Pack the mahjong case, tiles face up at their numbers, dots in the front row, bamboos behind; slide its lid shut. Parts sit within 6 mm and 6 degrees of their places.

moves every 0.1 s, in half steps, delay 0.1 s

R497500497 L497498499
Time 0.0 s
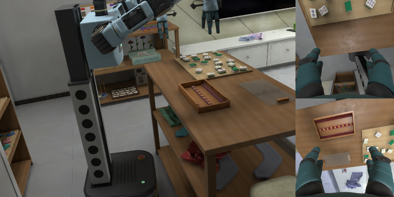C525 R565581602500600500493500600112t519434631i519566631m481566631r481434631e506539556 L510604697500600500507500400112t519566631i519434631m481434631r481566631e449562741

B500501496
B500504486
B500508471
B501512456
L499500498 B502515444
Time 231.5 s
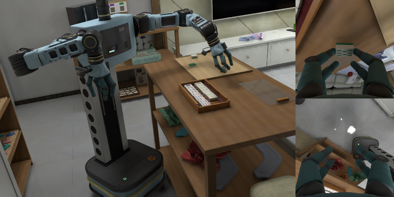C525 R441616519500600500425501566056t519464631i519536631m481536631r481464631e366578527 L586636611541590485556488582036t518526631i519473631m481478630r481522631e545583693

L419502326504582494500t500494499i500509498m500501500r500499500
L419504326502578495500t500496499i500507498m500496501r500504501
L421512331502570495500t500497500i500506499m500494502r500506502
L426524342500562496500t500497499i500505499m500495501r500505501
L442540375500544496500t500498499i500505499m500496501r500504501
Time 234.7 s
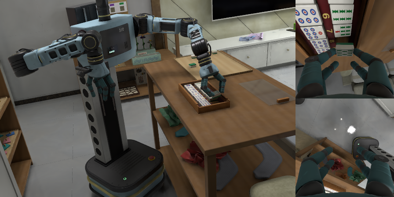C525 R441616519501600500425501566056t519464631i519536631m481536631r481464631e366578527 L562646559525589462596482521037t518526631i519473631m481477630r481523631e545589656

L500534504t500495499i500509498m500504499r500496499e497510499
L500530504t500494499i500510498m500506499r500494499
L498522505499500503500i500510498
L496514506498500505500t500495499i500508498m500502500r500498499
L499508507498500510500t500496499i500507499m500499501r500501500
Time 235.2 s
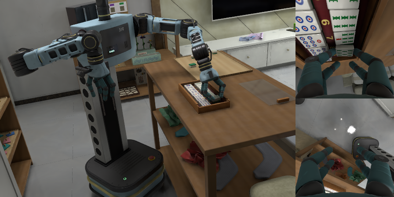C525 R441616519501600500425500566056t519464631i519536631m481536631r481464631e366578527 L562652560523589462596484521035t518526631i519474631m481481629r481519630e545590656

L501504506497500512500t500497499i500505499m500497501r500503501
L502504506497500512500m500497501r500504501
Lt500498500i500504500m500497501
L500500504i500504499r500503500
Lm500498500
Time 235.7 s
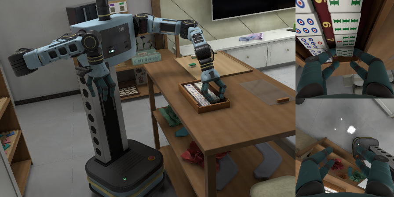C525 R441616519501600500425501566056t519464631i519536631m481536631r481464631e366578527 L562653560517590460597491521036t518526631i519474631m481478631r481522630e545592658

Li500503499m500498500
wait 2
Lt500499500i500502500
L499496503t500501500i500501500m500501500
L496486502t500502500i500498500m500498500r500502500
L495474504t500504500i500496500m500496500r500505500
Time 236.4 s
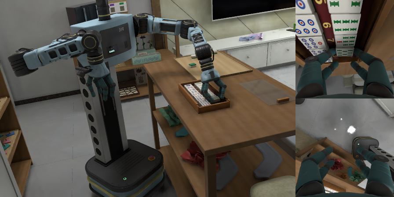C525 R441616519501600500425501566056t519464631i519536631m481536631r481464631e366578527 L562653560517590460597491521038t518527632i519473631m481477631r481523630e545592658

L498454516501498502500t500505500i500494500m500493500r500506500
L500440537500492504500t500503500i500497500m500494500r500506501
L508438575498474510500
L513444612494454516500t500500499
L516460643492434523500
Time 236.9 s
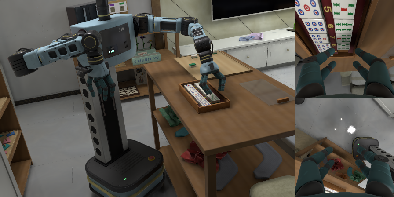C525 R441616519501600500425500566056t519464631i519536631m481536631r481464631e366578527 L562644566517590461596494528046t518532632i519469631m481470631r481530631e546589663

L516474660492422527500m500499500r500501500e498484642
L516486665491414530500e487484638
L518494664491408530500
L517496658489402531500
L518498655487398531500
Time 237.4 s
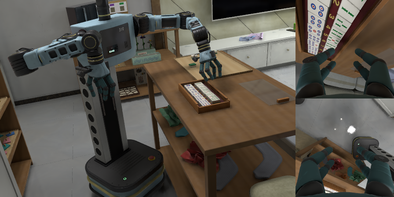C525 R441616519501600500425500566056t519464631i519536631m481536631r481464631e366578527 L566639596521591465569511572046t518531631i519469631m481469631r481531631e546585689

L519498651485396530500
L522496647485394530500
L523496645484392529500
L526496641483390527500
L529496640481388526500
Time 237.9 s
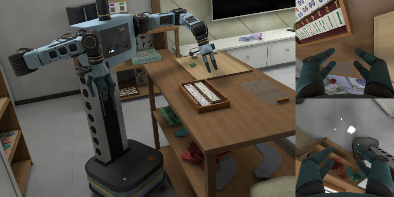C525 R441616519501600500425500566056t519464631i519536631m481536631r481464631e366578527 L570639624525592471505528596046t518531631i519469631m481469631r481531631e537583711

L531496639480388524500
L533494638479388522500
L535494637478388520500e432484564
L537494638477388517500e430488556
L538494640476388515500
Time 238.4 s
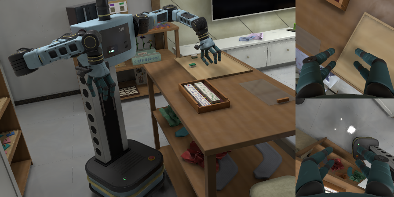C525 R441616519501600500425500566056t519464631i519536631m481536631r481464631e366578527 L577638650529593479436536568046t518531631i519469631m481469631r481531631e524579727

L540494644475388513500
L541494648473388514500
L543494651472388512500
L542496654472388510500
L542496658473390507500e449502524
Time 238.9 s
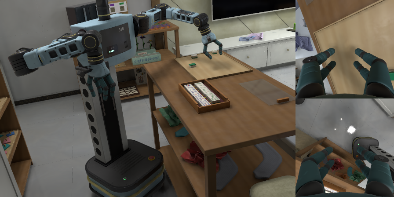C525 R441616519501600500425500566056t519464631i519536631m481536631r481464631e366578527 L585637678534593486406534499046t518531631i519469631m481469631r481531631e511577735

L541496663472392505500
L541494667471394504500
L541496672470394502500
L538496675471396499500
L538496680471400499500
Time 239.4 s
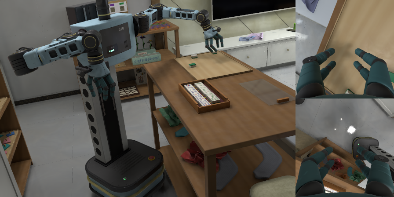C525 R441616519501600500425500566056t519464631i519536631m481536631r481464631e366578527 L594637709537593493430523432046t518531631i519469631m481469631r481531631e503577739

L535500683472404497500e496512502
L533510684472408497500
L530530677473414494500
L525552661476424495500
L519566620484442494500
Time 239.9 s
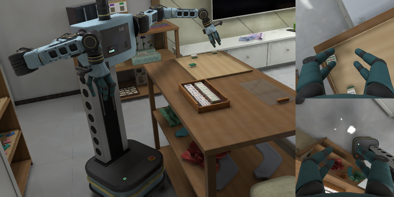C525 R441616519501600500425501566056t519464631i519536631m481536631r481464631e366578527 L601639744540592499484506401046t518531631i519469631m481469631r481531631e503579739

L512572580491462495500
L505554541
hold
hold
hold
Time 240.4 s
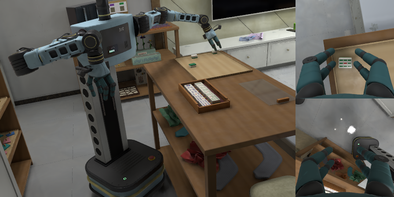C525 R441616519501600500425501566056t519464631i519536631m481536631r481464631e366578527 L603650757542591502506500400046t518531631i519469631m481469631r481531631e508582737

L500500500500500500500
hold
hold
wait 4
L497498497
hold
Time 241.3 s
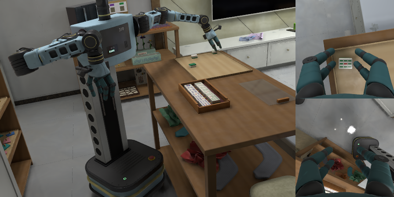C525 R441616519501600500425501566056t519464631i519536631m481536631r481464631e366578527 L604650757542591502506500400046t518531631i519469631m481469631r481531631e509582736

hold
hold
hold
L495506498t500501500i500499500m500499500r500501500
L492516497
L494520496
